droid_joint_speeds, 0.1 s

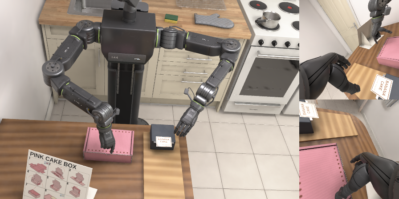R joints 84 26 -94 83 80 -71 28, 547 -71 958, -35 -21 -91, 78 47 -41, 61, tips 12 -11 103, 13 89 104, 5 37 63, -8 34 57, -18 33 51. L joints 112 73 -120 111 100 -33 5, 522 253 1058, 6 -23 -97, -85 49 -17, 57, tips 12 -4 105, 18 -75 105, 4 -74 105, -11 -75 102, -23 -76 91. Torso joints 770. Base. Camera 1398 -13 2148, -69 9 -72, 2 99 10

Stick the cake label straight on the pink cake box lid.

[0.15, -0.33, -0.21, -0.55, 0.65, -0.04, 0.43, 0.50, 0.000, 0.046, -0.003, 0.000, -0.047, -0.003, 0.000, 0.000, 0.000, 0.000, 0.000, 0.000, 0.000, 0.000, 0.000, 0.01, 0.00, 0.01, -0.01, 0.02, -0.02, -0.01, 0.48, 0.000, -0.046, 0.000, 0.000, 0.047, 0.000, 0.000, 0.047, 0.000, 0.000, 0.047, 0.000, 0.001, 0.045, 0.001, -0.008, 0.000, 0.000, 0.00]
